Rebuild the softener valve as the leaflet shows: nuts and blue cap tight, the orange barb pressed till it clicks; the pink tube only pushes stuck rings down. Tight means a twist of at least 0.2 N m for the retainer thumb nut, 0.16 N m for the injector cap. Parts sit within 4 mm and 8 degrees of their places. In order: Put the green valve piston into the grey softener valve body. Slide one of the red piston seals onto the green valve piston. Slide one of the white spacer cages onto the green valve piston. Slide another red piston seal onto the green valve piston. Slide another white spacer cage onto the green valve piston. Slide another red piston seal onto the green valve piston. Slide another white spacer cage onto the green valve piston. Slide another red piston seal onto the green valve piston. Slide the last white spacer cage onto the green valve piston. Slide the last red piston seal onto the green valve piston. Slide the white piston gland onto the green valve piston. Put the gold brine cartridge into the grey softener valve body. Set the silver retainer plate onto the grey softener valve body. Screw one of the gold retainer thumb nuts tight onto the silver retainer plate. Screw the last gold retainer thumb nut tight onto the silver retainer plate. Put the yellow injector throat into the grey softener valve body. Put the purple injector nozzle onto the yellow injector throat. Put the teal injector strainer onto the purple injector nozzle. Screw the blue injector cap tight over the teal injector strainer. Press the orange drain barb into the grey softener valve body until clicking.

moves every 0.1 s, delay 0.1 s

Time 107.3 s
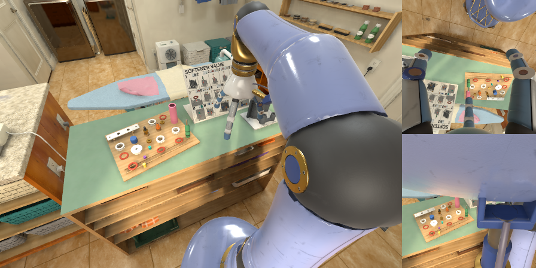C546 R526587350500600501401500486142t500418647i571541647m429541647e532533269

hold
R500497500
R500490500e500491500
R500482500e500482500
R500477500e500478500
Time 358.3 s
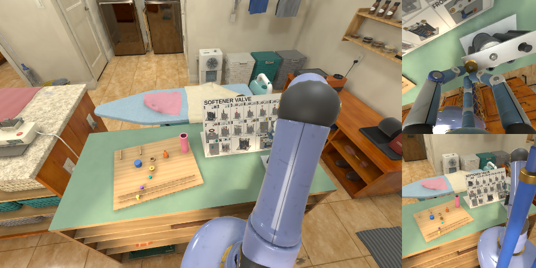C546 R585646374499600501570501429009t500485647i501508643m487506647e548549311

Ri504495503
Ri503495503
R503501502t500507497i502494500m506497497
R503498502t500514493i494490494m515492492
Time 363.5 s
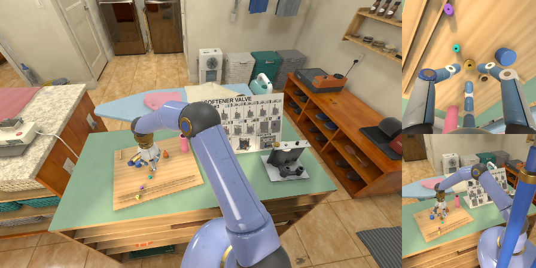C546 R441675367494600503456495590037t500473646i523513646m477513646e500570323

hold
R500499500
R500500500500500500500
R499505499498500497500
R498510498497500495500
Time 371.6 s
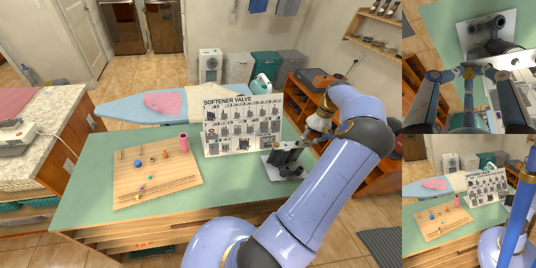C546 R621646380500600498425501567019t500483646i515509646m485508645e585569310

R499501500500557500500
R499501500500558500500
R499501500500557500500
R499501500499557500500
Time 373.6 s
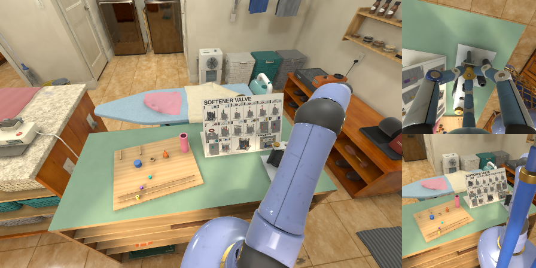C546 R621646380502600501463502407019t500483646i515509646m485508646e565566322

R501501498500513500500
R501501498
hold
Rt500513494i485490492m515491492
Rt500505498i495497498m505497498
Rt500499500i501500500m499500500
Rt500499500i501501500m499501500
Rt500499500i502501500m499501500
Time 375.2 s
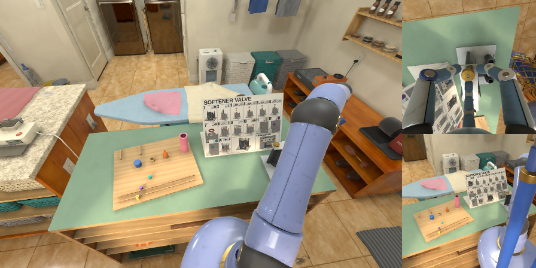C546 R621647380502600501458502409033t500475647i521512646m479512646e565566322

R499499501500443501500m500501501
R499499501500442501500
R499499501500442501500
R499499501501441502500
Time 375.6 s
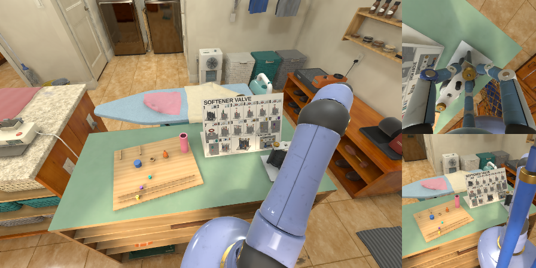C546 R621646380501600501539501408034t500475647i521512646m478513647e569565319

R499500501501441502500e515501491
R499500500501441502500
R499499500501442502500
R499500501501442501500
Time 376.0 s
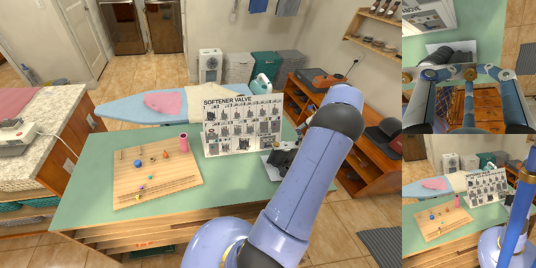C546 R621646381497600501596503471034t500475647i521512646m478513647e575566316

R500500501501441501500
R500499500501442501500
R500500500501442502500
R500500500501441502500
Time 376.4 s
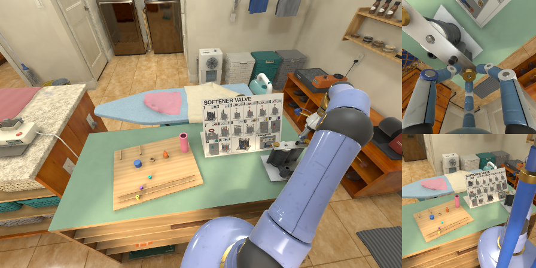C546 R621646381496600500589503545034t500475647i521512646m478513647e578567315

R500500501501441501500
R500500501502442501500
R499500500501442501500
R500500500501441501500
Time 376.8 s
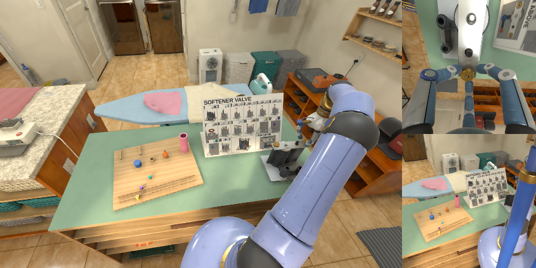C546 R621646381496600498523503597034t500475647i521512646m478513647e581569314

R500500500501441501500e510504494
R500500500501441501500
R500499500501442501500
R499500500501442501500
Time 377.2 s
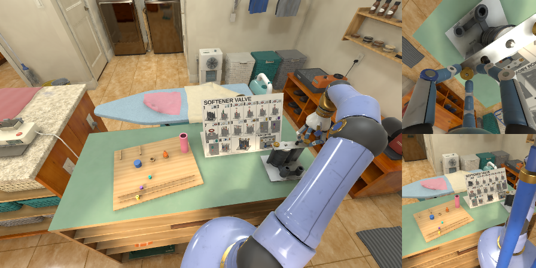C546 R621646381498600496431501573034t500475647i521512646m478513647e585571311

R499500500501442502500
R499500500501442502500
R499499501502441501500
R500499500502442501500
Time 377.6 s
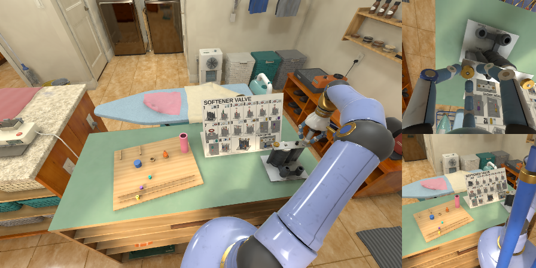C546 R620647381499600497400499494034t500475647i521512646m478513647e588572309

R500499500502442501500
R500500500501445501500
R500500500501465500500e507504494
hold
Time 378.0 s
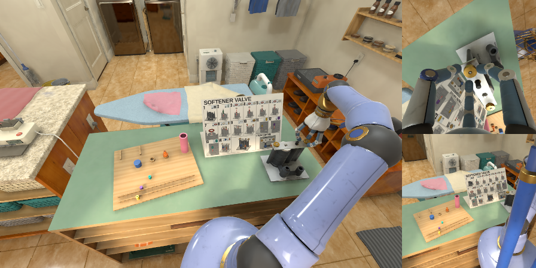C546 R621646381500600498430499428034t500475647i521513646m478513647e591573307

hold
R500500500500500500500
hold
hold
R501500498i500499501
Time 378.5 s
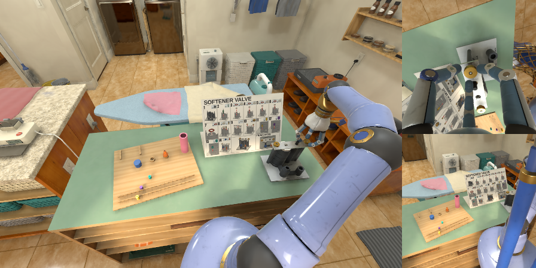C546 R621646381501600499439499421034t500475647i522513646m478513647e592573306

R502500497501500501500
hold
R501500499i500500499
Ri500500499
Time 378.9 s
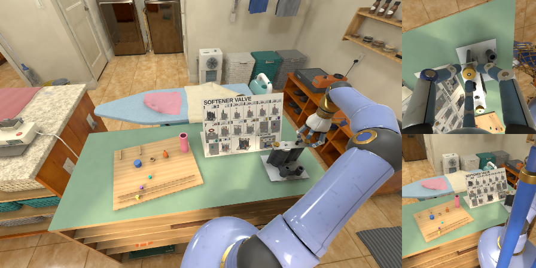C546 R621646380500600500439500421034t500475647i521512647m478513647e592573305

hold
Rt500503500i497499500m503498500
Rt500505500i496498500m505497499
Rt500505500
Rt500505500i496498500m505497500
Rt500505500i496498500m504497500
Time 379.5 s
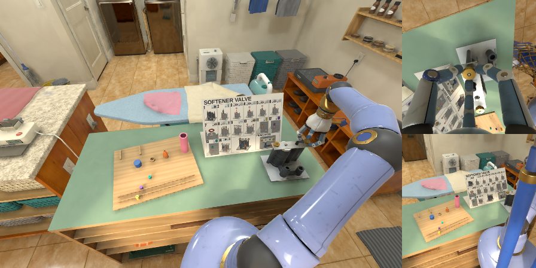C546 R621646380500600500439500421026t500479647i519511646m482511647e592573305

Rt500501500i500499500m504498500
Rt500504498i496498498m504498498
Rt500510495i488493494m511493494
Rt500516492i480489489m518489489
Rt500513494i484491492m514491492
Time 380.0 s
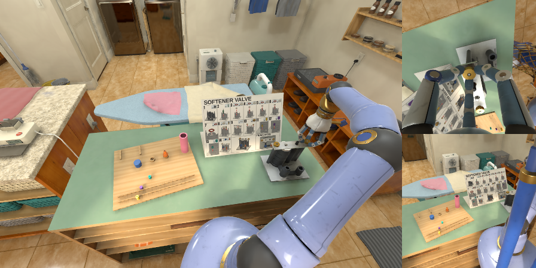C546 R621646380500600500439500421021t500482646i517510646m485509646e592573305

R500499500500504500500
R500499500500525500500
R500499500500547500500
R499499499500557500500t500513494i484491491m516491491
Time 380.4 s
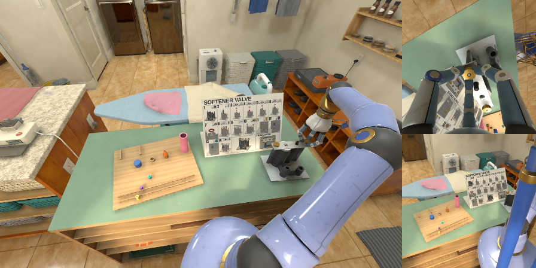C546 R621646380499600500421500438020t500482646i516509646m485509646e592572305

R500500499500558500500t500515493i482490490m518490490
R500500499499559500500t500517492i480489488m520489488
R499499499499559500500t500518491i480488488m520488487
R499500499499559500500
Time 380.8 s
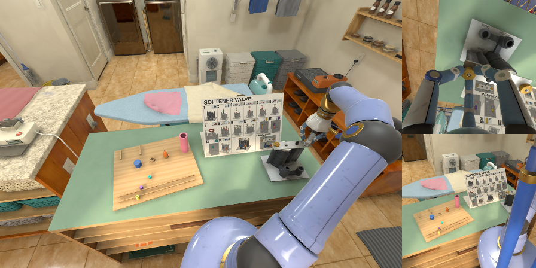C546 R621646380499600500405499531020t500482646i515509646m485508646e587569308

R499500499499559500500e493496504
R500500499499559500500
R500500499500559500500
R499500499500559499500
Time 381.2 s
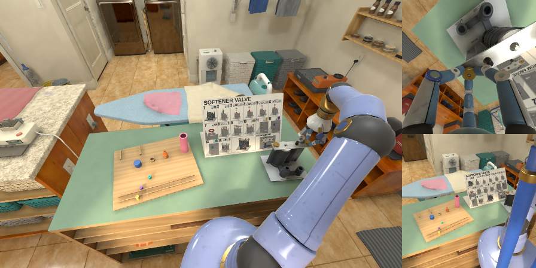C546 R622647380499600500452499588019t500482646i515510646m485508646e584568309

R499500499499559500500
R499500499499559500500
R499500499499558500500
R499500499500558500500t500516492i482487488m522489487
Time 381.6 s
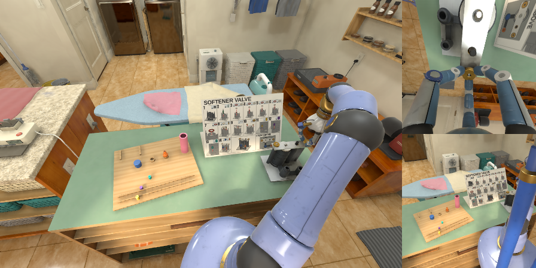C546 R621647380500600500537500593019t500483646i515510646m485508646e580566312

R500500499500559500500e493499504
R500500499499559500500
R500500499499559500500
R500500500500558499500
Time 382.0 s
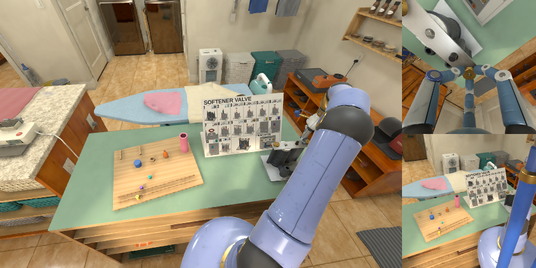C546 R621647380499600500595500531019t500483646i517509646m486510646e576566315

R500500500500559499500i479488487m519487487
R500500500499558499500
R500500499499559500500
R500500499500558499500e494500505
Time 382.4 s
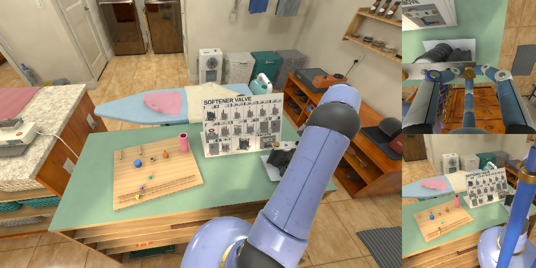C546 R621647380500600500578500438019t500482646i517509646m486509646e571566319

R501500499500558499500
R501500499500559499500
R501500499499558500500i480490488
R501500499499559500500
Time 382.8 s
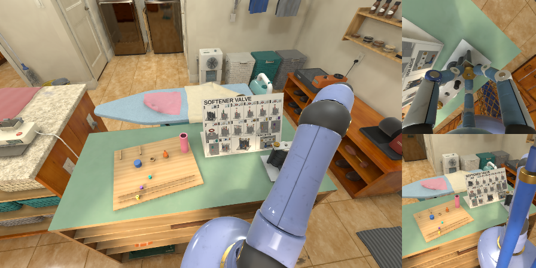C546 R621647380499600500503500400019t500481646i516508646m486508646e568566321

R502500499499555499500
R501500498499535499500
hold
R501500498500502500500
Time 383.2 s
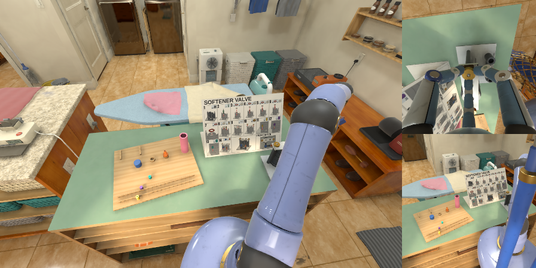C546 R621647380500600500452500412019t500482646i515509645m485508646e565567323

Ri482488489
Rt500513494i486491493m516492491
Rt500505498i495497498m506497497
Rt500499500i500501500m499500500
Rt500499500i501501500m499501500
Rt500498500i502501500m499501500
R501500499t500498500i502501500m499501500
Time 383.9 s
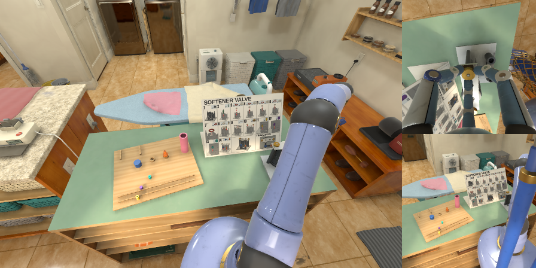C546 R621647380500600500452500413024t500479647i516510646m482508647e565567323

Rt500496500i503502500m498502500
Rt500497499m498502499
Rm498502499
Ri501500500
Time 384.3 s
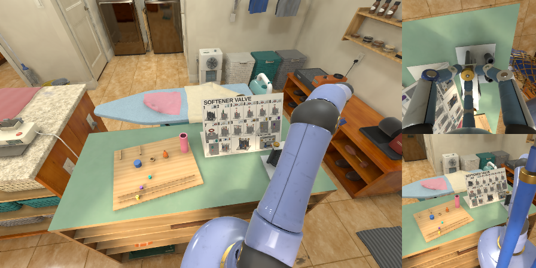C546 R621647380500600500452500412030t500476646i519512646m480510646e566567323

R500500500500495500500i502500500m498501500
R500500500500475500500t500500501m499501501
R500500500500454500500i502501501m499501501
R499499501500444500500
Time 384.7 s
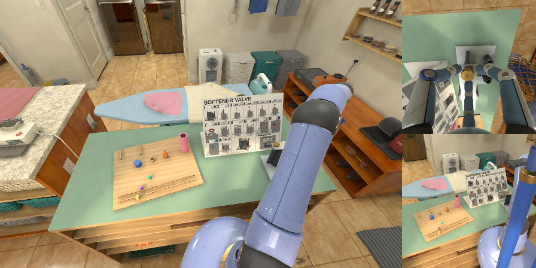C546 R621647380500600500475500403033t500475646i520512646m479512646e567567322

R499499501500442501500
R499500501500442501500
R500500500501442501500
R499499500501442500500e510496490
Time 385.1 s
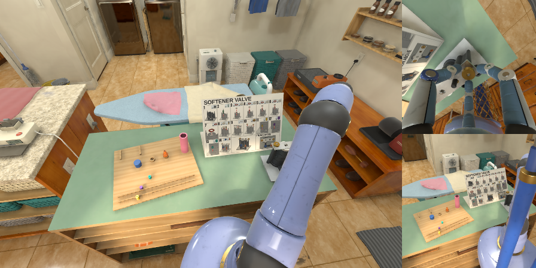C546 R621647380500600499558500418034t500475647i521513647m478512647e570566320

R499499501500441500500
R499499501500442501500
R499500500500442501500
R500500499500442500500
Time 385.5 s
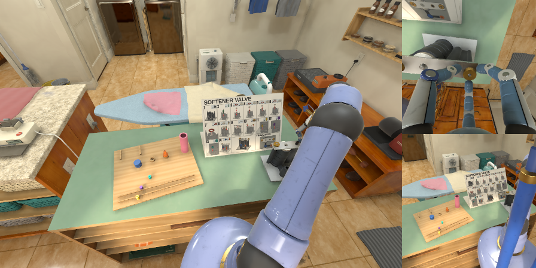C546 R621646380500600500600500491034t500475647i521513647m478512647e574565316

R500500500500441500500
R500500500500442501500
R501500500500441501500
R500500500500442501500
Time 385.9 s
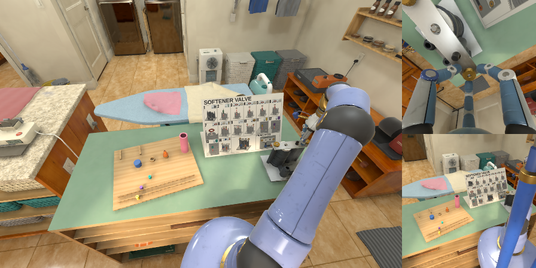C546 R621646380501600500578499563034t500475647i521513647m478512647e577565314

R500500500500442501500
R500499500500442500500
R500499500500442500500e512502492
R500500500500441500500
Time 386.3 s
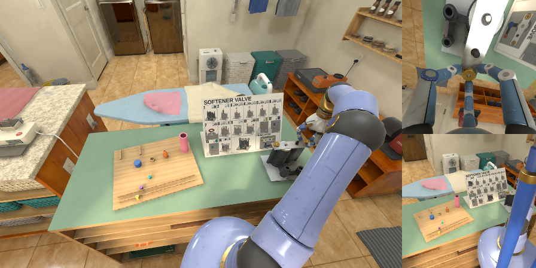C546 R621646380500600500491500600034t500475647i521513647m478512647e582567311

R501500500500442501500
R500500500500441501500
R499500500500442500500
R500500499500442500500
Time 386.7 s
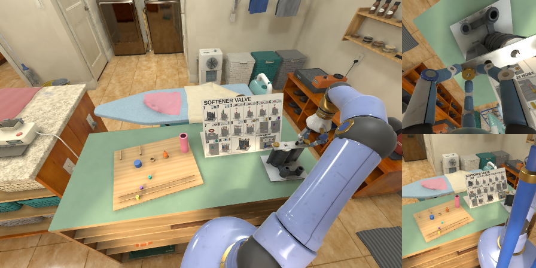C546 R621647380500600500424500565034t500475647i521513647m478512647e585568309

R500500500500442500500
R500499500501443500500
R500499500500442500500
R500500499500441500500
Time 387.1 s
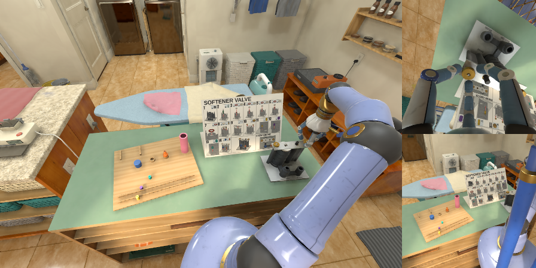C546 R621647380500600500403500475034t500475647i521513647m478512647e589570306

R500500500500445501500e510509494
R500499500500466500500
R501500500500488500500
hold
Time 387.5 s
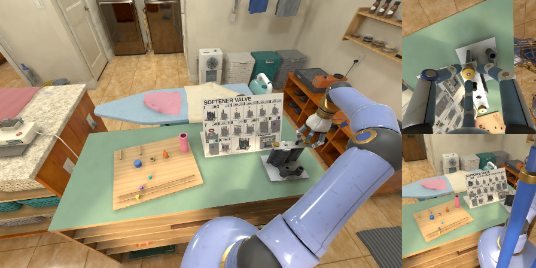C546 R621646380500600500436500423034t500475647i521513647m478512647e592572305

R500500500
Rt500504500i497498500m503499500
Rt500506500i495497500m505498500
Rt500506500
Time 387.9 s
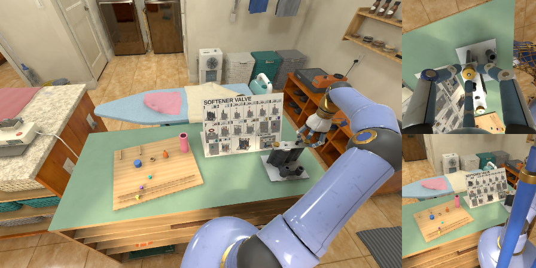C546 R621646380500600500438500422031t500477647i520512647m479512647e592573305

Rt500506500i495497500m505497500
Rt500501500i499499500m505497500
Rt500500499m505497500
Rt500506497i494496497m504497497
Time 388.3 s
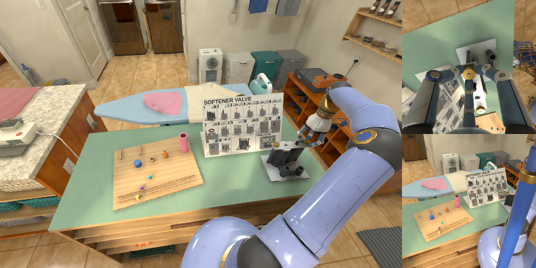C546 R621646380500600500438500422023t500479647i518510647m484509648e592573305

Rt500514494i485491492m512493493
Rt500516493i482490490m515491491
hold
R500499500500504500500i484489491
R500499500500525500500t500514494
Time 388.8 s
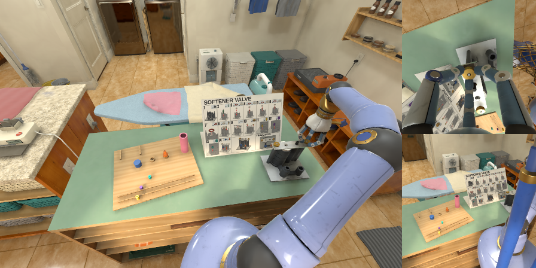C546 R621647380500600500437500422020t500482647i516510647m485509646e592573305

R500500499500546500500m514491492
R499500499500556500500t500515493i484488490m515491491
R499500499499559500500t500517492i482487489m517489490
R500500500499559500500t500519491i480486488m519489488
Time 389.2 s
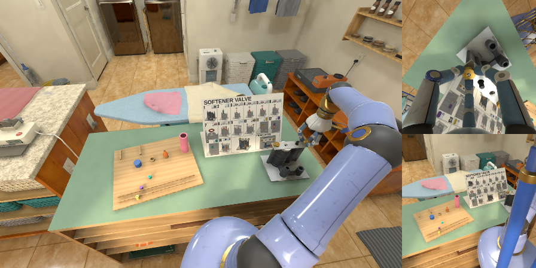C546 R621647380500600500402500478020t500481647i515510646m485509646e588570307

R499500499499558500500t500520490i479486487m520488487
R499500499500559500500e493495503
R499500499500559500500
R499500499499559500500
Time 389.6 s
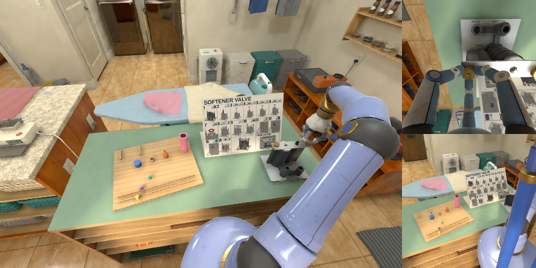C546 R621647380500600500421499561020t500482647i515510646m485508646e585568309

R499500499499558500500
R499500500499558500500t500519491i481485487
R499500500500558500500
R499500500500559500500
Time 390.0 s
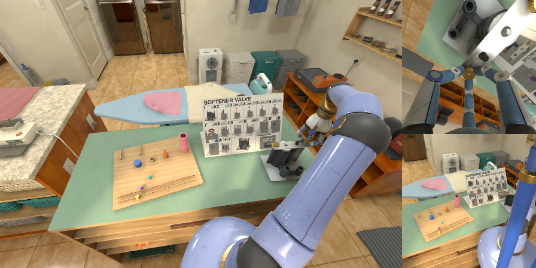C546 R621647380500600500495500600020t500482647i515510646m485508646e581567312

R498500499500559500500e493497504
R498500500499559500500
R499500500499559500500
R499500500500558499500
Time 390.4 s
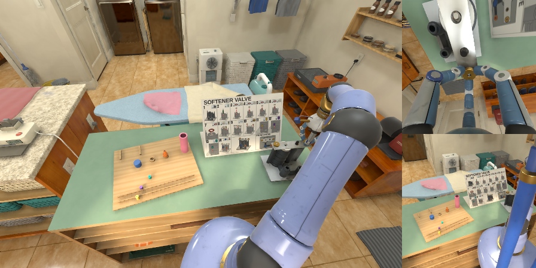C546 R621646380499600500566500575019t500483647i515509646m485509646e578566313

R499500500500559499500
R499500500500559500500
R499501500500558500500
R499500500499558500500
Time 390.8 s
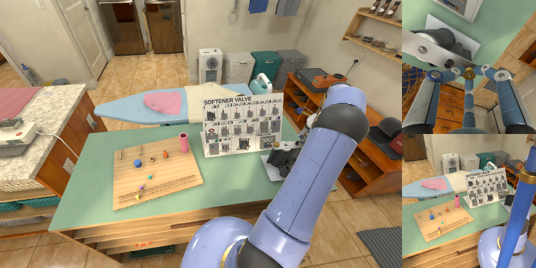C546 R621646380500600501600500497019t500483647i516509646m485509646e574565316

R499500500499558500500e493501506
R499501500499558499500
R499500500500559499500
R499500500500558499500i478487487
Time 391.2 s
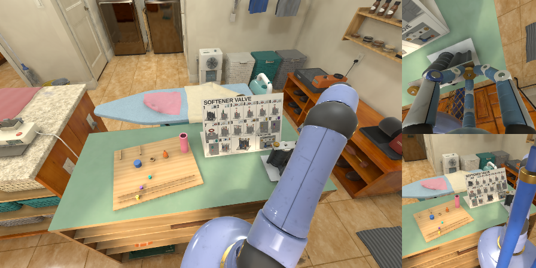C546 R621647380500600500554500416019t500483647i517509646m485510646e569566320

R499500500500558500500
R499500500499559500500
R499500500499554500500
R499500500499534499500
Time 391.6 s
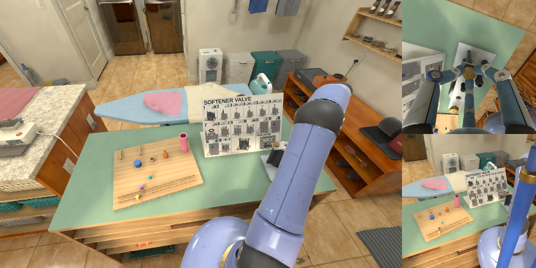C546 R621647380500600500471500404019t500483647i517509647m486509646e565567323

hold
Rt500518491i477488486m519486487
hold
Rt500514493i482491490m515490491
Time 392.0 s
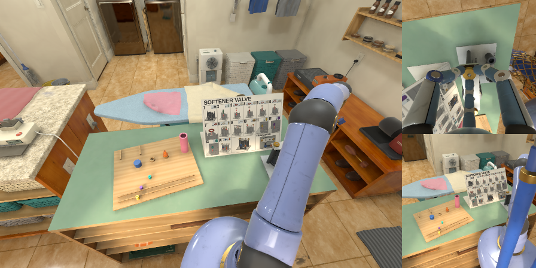C546 R621647381501600500452500412019t500483647i516509647m485509646e565568324

Rt500505498i494496497m506497497
Rt500499500i501499500m500501500
Rt500499500i502500500m499501500
Rt500499500i502500500m499501500
Rt500498500i502501500m498502500
Rt500494499i504503499m495503500
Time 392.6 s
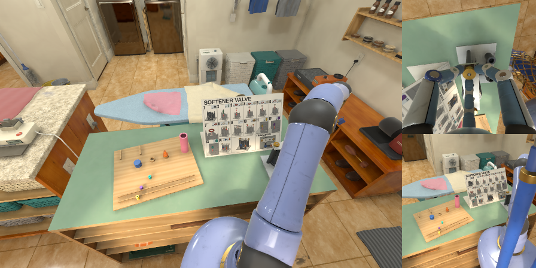C546 R621647381500600499452500412024t500480647i519510647m484510646e565568324

Rt500494499
Rt500496499
Rt500499500i501501500
R500500500500496500500m497501501
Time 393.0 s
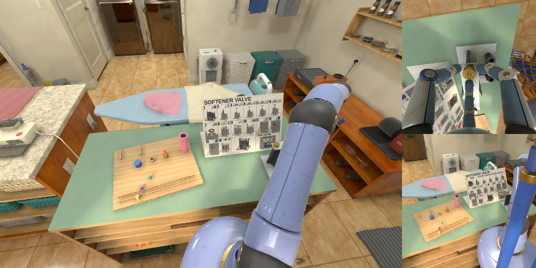C546 R621647381500600499452500412033t500474646i522512646m480512646e565568324

R500500500501476501500
R500500499501454501500m497502501
R500501498500443500500e510495490
R500500500500441500500i499500500
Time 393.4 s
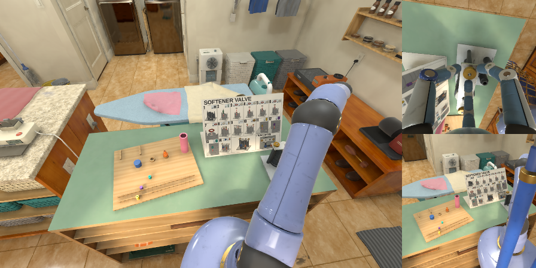C546 R621647380500600500496500400035t500475647i522513646m478512647e567566322

R500500501501441501500m501500500
R500500500501442501500
R500499500501442501500
R500499500501442501500
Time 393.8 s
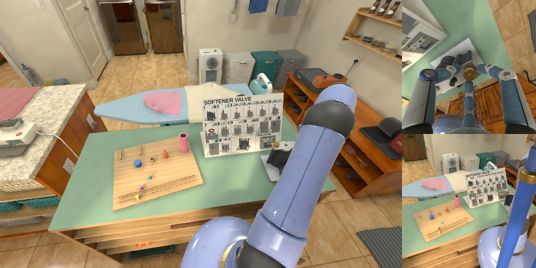C546 R621647380500600500574500433035t500475647i522513646m478513647e572566318

R500500500501442501500
R500500500501441500500
R500500500500442500500
R500500500500442500500
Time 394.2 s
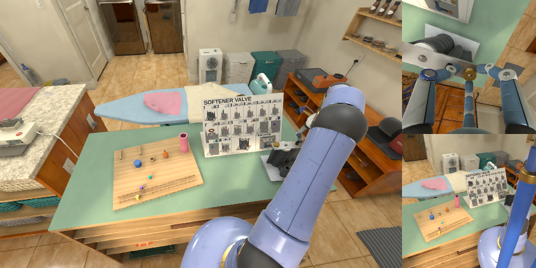C546 R621647380500600501599500514034t500475647i522513646m479513647e575566316

R500500500501442501500
R500500499501441501500
R500500499500442500500
R500500500500441500500e512503492
